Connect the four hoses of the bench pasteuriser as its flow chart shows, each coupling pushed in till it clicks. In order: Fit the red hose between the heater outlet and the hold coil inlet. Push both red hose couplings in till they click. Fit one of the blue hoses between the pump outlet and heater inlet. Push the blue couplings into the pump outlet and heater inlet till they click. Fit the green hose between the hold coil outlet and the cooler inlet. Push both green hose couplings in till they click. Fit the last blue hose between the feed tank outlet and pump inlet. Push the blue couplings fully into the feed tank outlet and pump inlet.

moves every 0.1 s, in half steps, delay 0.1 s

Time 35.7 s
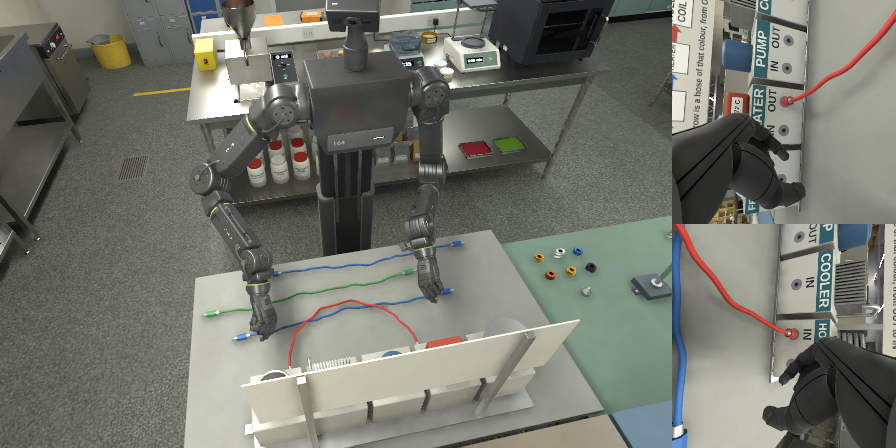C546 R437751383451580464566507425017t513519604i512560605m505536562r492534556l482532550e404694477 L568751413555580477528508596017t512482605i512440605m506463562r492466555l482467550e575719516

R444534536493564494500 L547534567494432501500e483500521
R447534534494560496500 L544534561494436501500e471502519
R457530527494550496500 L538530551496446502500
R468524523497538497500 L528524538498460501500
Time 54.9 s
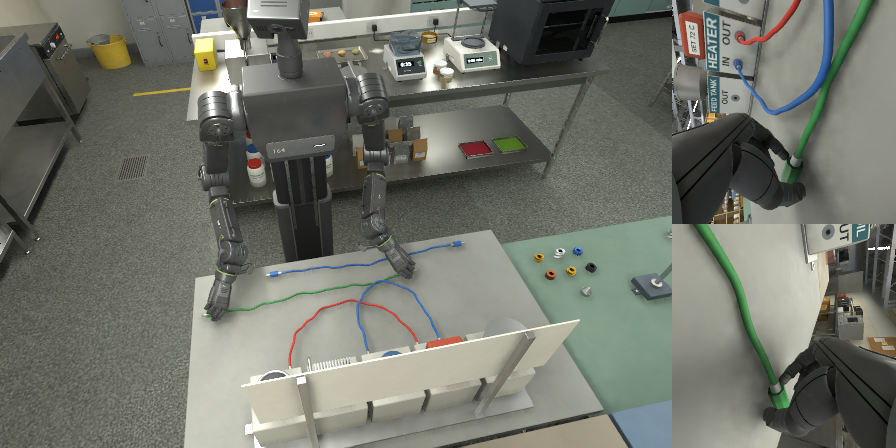C546 R397772412442581488520500402018t512518604i512560605m505537562r492534555l482533550e393713506 L552772448556581517471500596018t513482605i513439606m505463562r492466555l482467550e530713535

hold
Rt500504500i500495500 Lt500494500i500508500
Rt500505500i500495500 Lt500495500i501508500
Rt500505500i500495500 Lt500495500i501508500
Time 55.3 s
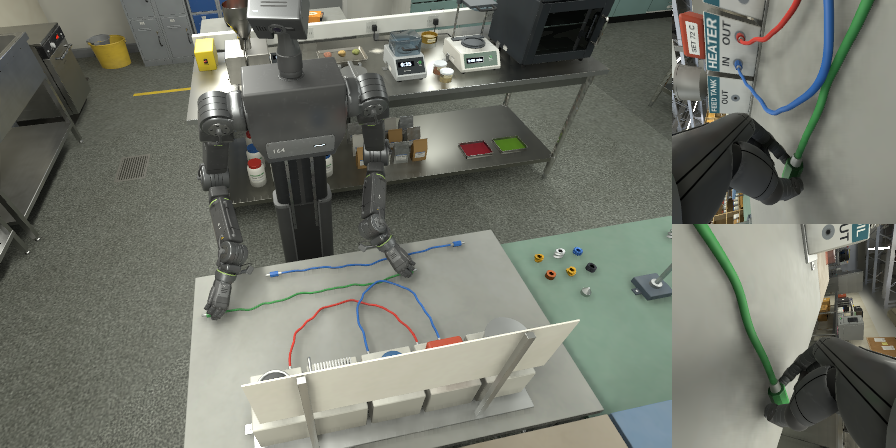C546 R397772412442581488520500402011t512523604i513554605m505537562r492534555l482533550e393713507 L552772448556581517471500596007t513476605i513447606m505463562r492466555l482467550e530713535

Ri501495500 Lt500498500i501504499
Ri500499500 L500500500t501489496i502512495m500500499r500500499l500500499
Rt501509497i501491497r500500499 Lt502480492i504521490m500500497r500500497l500500498
Rt502518493i503482492m500500497r500500498l500500498 Lt503474489i505525488
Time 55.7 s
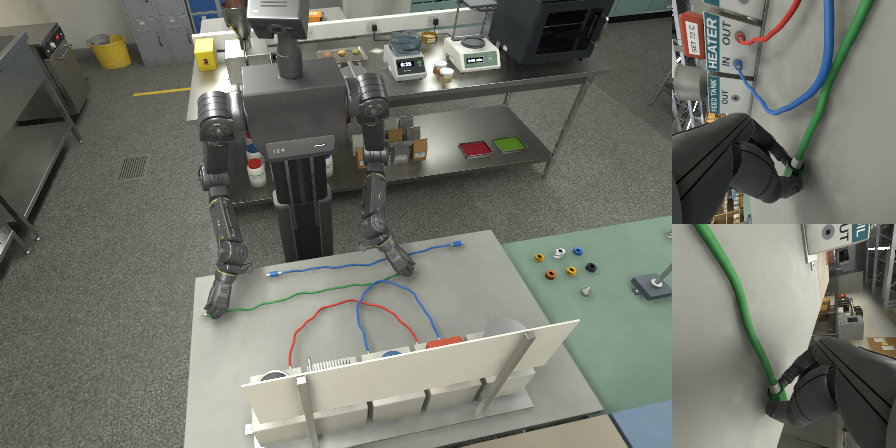C546 R397772412442581488520500402007t512525605i513552606m505537562r492534555l482533550e393713507 L552772448556581517471500596005t513475605i513450605m505463561r492466554l482467549e530713534

Rt503525489i505476488r500500497 Lm500500497l501500498
Rt503524490i505477489l501500498 Lm500500497r500500498l501500498
Rm500500497r500500498l501500498 Lr500500498
Ri504478490r500500498 Lm500500497r500500498l500500498
Rm500500497r500500498l500500498
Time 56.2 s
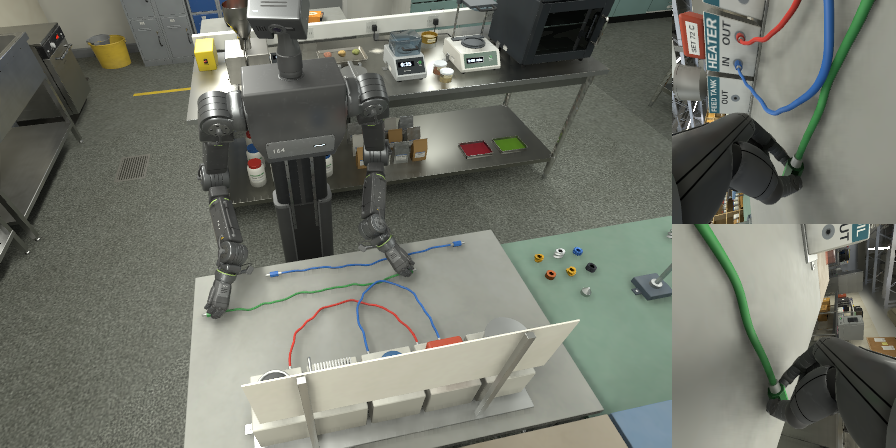C546 R397772412442581488520500402005t513526604i513550605m505537557r492534552l483533547e393713506 L552772448556581517471500596005t513474604i513450605m505463557r492466551l482467546e530713534

Lm500500498r500500498l500500498
Ri504477489m500500498r500500498l500500498 Lm500500498r500500498
R500496500 L500496500500502500500
R501482502503492497500m500500498r500501498l500501498 L498478501500510504500m500500498r500499499l500499499
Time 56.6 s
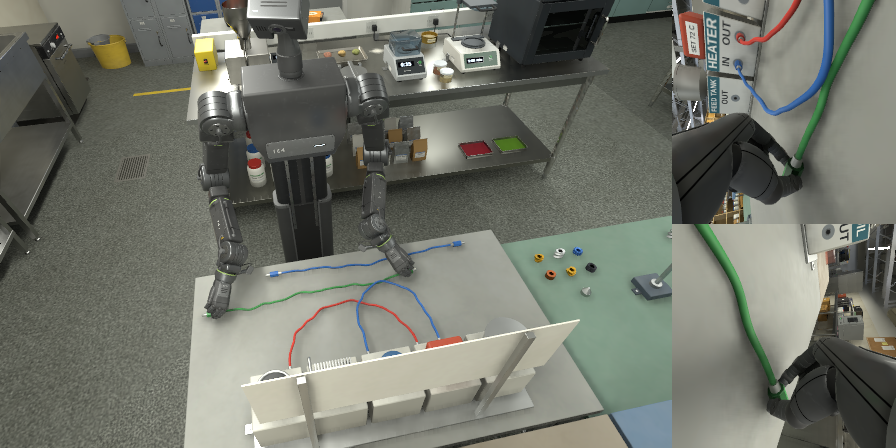C546 R397772412442581488520500402005t512527604i513551605m505537555r492534549l482533545e393713507 L552772448556581517471500596005t513474604i513450605m505463554r492467549l482467544e530713534

R503462501503482492500 L496454500500522511500
R505434502504470485500 L489420496497538519500
R508414503507458482500 L483398490497552523500
R516408506511450480500m500501499r499501499l500501499 L475400487500562524500m500499499r500499499l500499499e629442520
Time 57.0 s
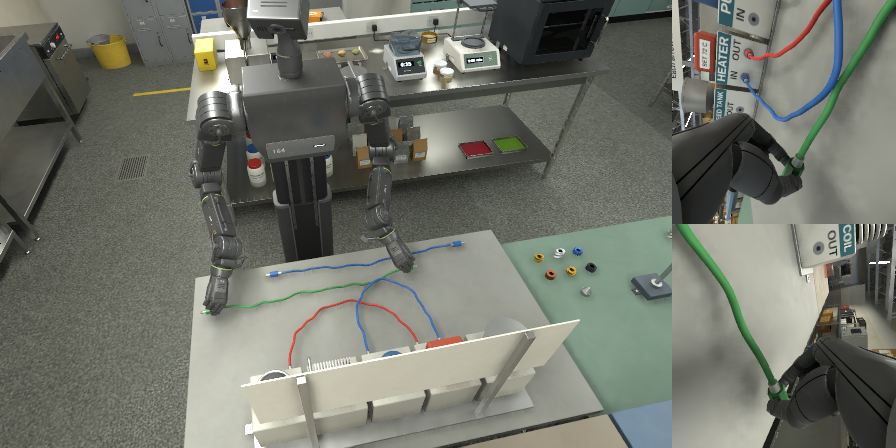C546 R398763411450585482534500406005t512527604i513551605m506537554r492534548l482534543e381708507 L550761447551586506489499599005t513474604i513450605m505463553r492466548l482466544e540709540

R524416505514446483500 L470418482503566523500e637438499
R528432503517446488500 L465438480506568519500e636436477
R529444502521446493500 L464448477508568518500
R529452502523446497500 L462454473510570518500
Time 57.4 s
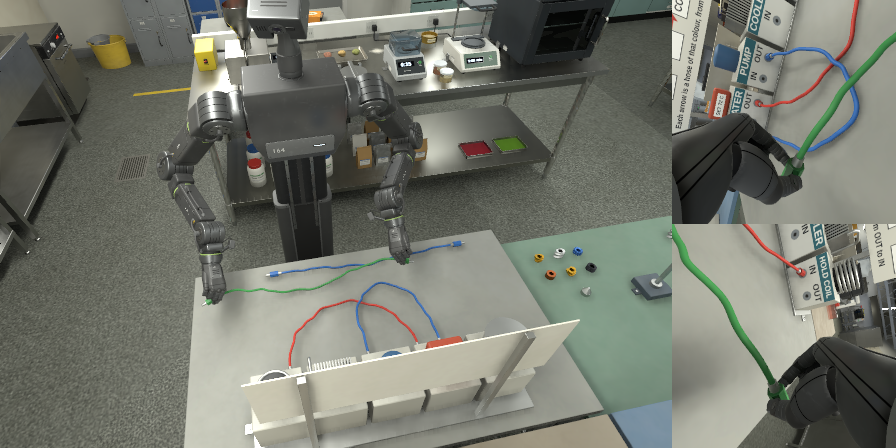C546 R403751412463590476561504421005t512527604i513551605m506538553r491535547l482535543e361695499 L545749443540591491527498596005t513474604i513450605m506462552r492465547l482465543e562699538

R531454502523446497500 L459456470510570518500
R534458498523446497500 L456458465510570518500
R535460496523446497500 L451458458508568518500
R538462488523446497500 L440462443506562515500
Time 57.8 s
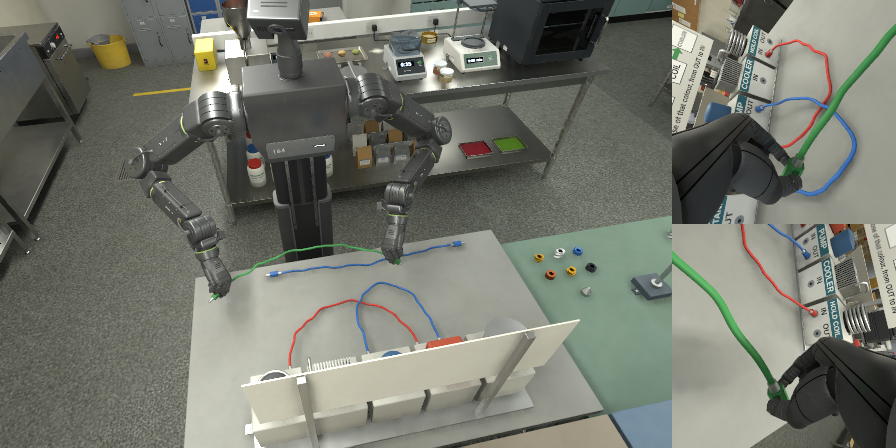C546 R409744412471593478582512444005t512527604i513551605m506538553r491535547l482535543e350682484 L537742437526595482562497578005t513474604i513450605m506462552r492465547l482465543e579688525

R542464477521446497500 L424468426502558510500
R555470456511448495500 L407478407500548504500
R568476435502450495500 L394488393496542502500
R579484415494454492500 L389494385496536500500
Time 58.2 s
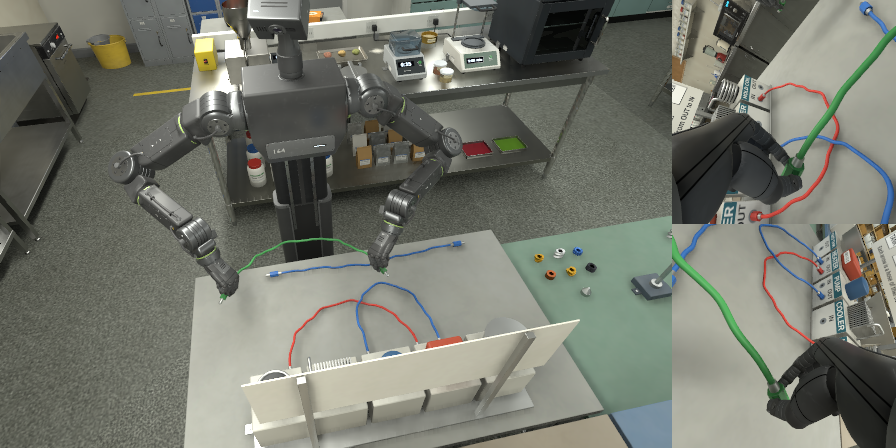C546 R417739406479595478595515472005t512527604i513551605m506538553r491535547l482535543e351680470 L522738423517596477582499557005t513474604i513450605m506462552r492465547l482465543e577694506

R585490404492456492500 L386496384493534499500
R586494401490458493500 L385496382493532499500
R586500401489458494500 L386498384493532499500
R579518406484460494500 L390508384490532498500
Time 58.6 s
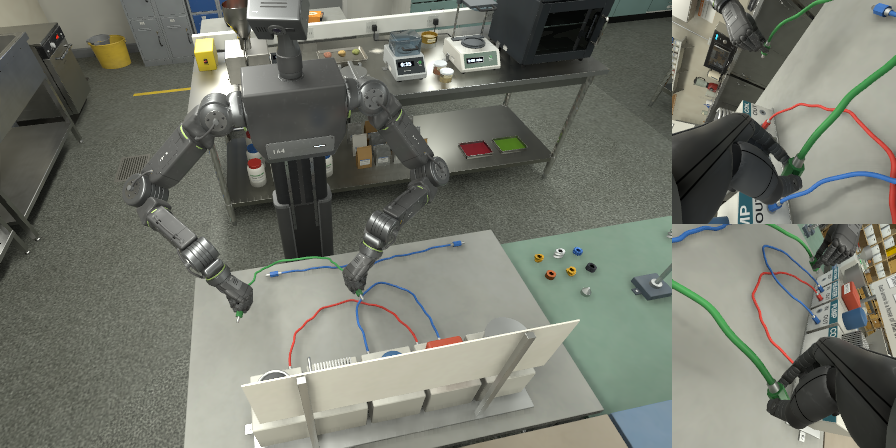C546 R432739389489595470599510496005t512527604i513551605m506538553r491535547l482535543e363690456 L504738403512595472592500540005t513474604i513450605m506462552r492465547l482465543e564702483

R570544415480464494500 L396526388485532496500
R553576431471470493500 L416564403475528493500
R537598449466476493500 L438598422466524491500
R520598467467484495500 L463606446464518492500
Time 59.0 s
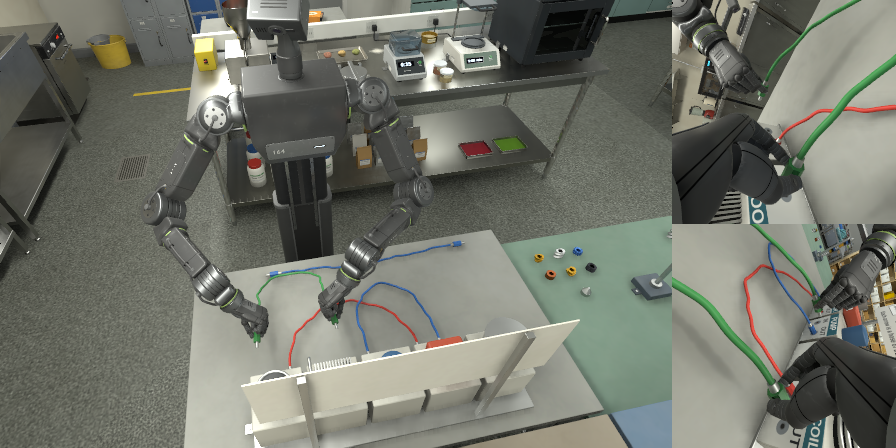C546 R442749376500590456599507514005t512527604i513551605m506538553r491535547l482535543e376697448 L489747386510591460597500524005t513474604i513450605m506462552r492465547l482465543e549703468

R512582482472490497500 L478592466468512492500
R505552491482494499500 L490560482
hold
hold
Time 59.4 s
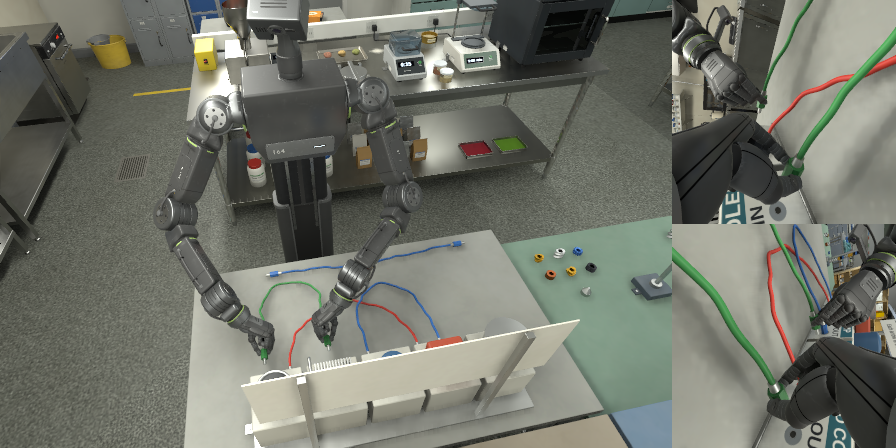C546 R444759372504584446598508519005t512527604i513551605m506538553r491535547l482535543e380700449 L486759381510584447598500519005t513474604i513450605m506462552r492465547l482465543e544705467

L500502500
L500500500498500501500
hold
L501498502
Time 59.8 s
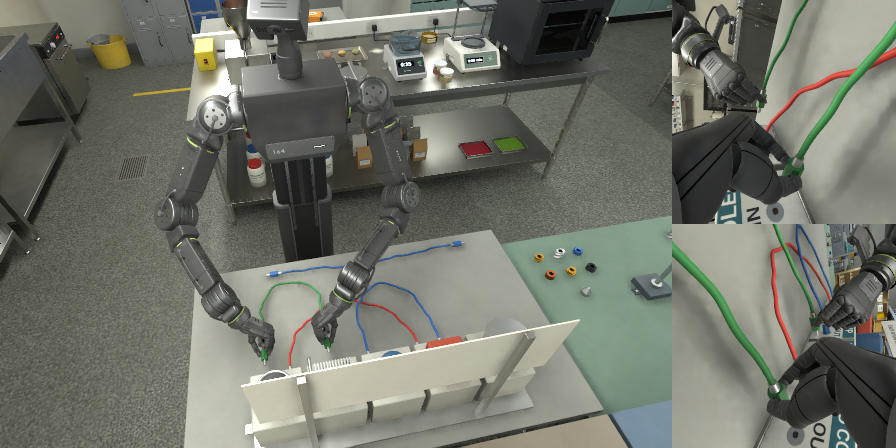C546 R443760372504584445598508519005t512527604i513551605m506538553r491535547l482535543e380700450 L486759380510584447598500519005t513474604i513450605m506462552r492465547l482465543e543705467

hold
hold
R502498504
hold
R502496505
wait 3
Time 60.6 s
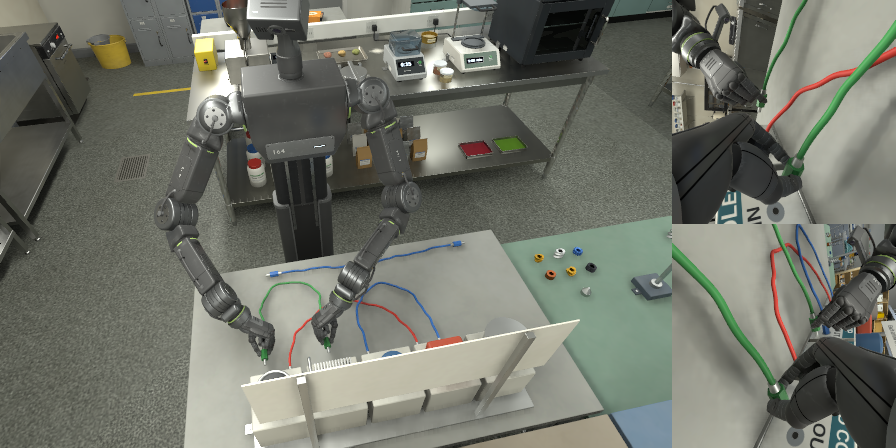C546 R444759373504584445598508518005t512527604i513551605m506538553r491535547l482535543e380700450 L486759380510584446598500519005t513474604i513450605m506462552r492465547l482465543e543705468

R506500489 L504500489
R508502473 L506502473502502499500
R513504451 L511502449
R516506436 L513504435503504501500t504475489r499499499
